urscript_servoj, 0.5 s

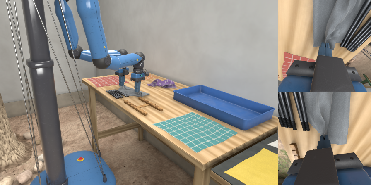R joints -19 7 85 1 -94 -89, 446 -87 41, -4 0 -100, 95 31 -4, 2. L joints -18 3 90 0 -95 -58, 428 103 40, -4 1 -100, -97 -24 4, 3. Torso joints 781. Base. Camera -265 -1200 478, 52 79 -32, 84 -54 1
servoj([-0.3308, 0.1164, 1.4906, 0.0133, -1.6481, -1.5504]) # right
rq_move(249) # right
servoj([-0.3105, 0.0524, 1.5670, 0.0035, -1.6618, -1.0155]) # left
rq_move(248) # left
set_torso([0.781])
set_base([0.000, 0.000, 0.0000])

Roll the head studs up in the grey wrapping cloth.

servoj([-0.3192, 0.1972, 1.3213, 0.0304, -1.6193, -1.5626]) # right
rq_move(255) # right
servoj([-0.2867, 0.1219, 1.4220, 0.0169, -1.6387, -1.0390]) # left
rq_move(240) # left
